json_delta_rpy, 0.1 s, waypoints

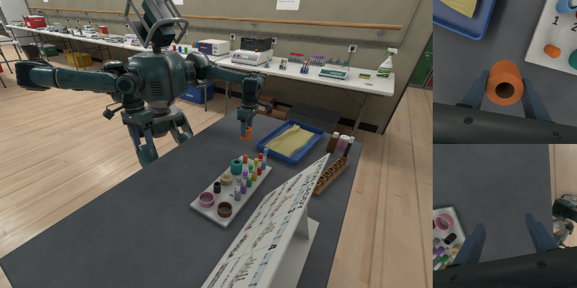R 428 -243 913, 18 0 -98, -92 -35 -17, 60. L 483 196 852, 0 0 -100, 38 -93 0, 48. Base. Camera 1098 -404 1333, -68 49 -55, 57 82 1

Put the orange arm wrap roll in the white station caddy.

{"right": {"position": {"x": 0.1, "y": 0.5, "z": 0.3}, "rotation": {"roll": 0.0, "pitch": 0.0, "yaw": -0.5}}, "left": {"position": {"x": 30.8, "y": -26.2, "z": -0.1}, "rotation": {"roll": -0.2, "pitch": -0.1, "yaw": 0.3}, "grip": 0.40}}
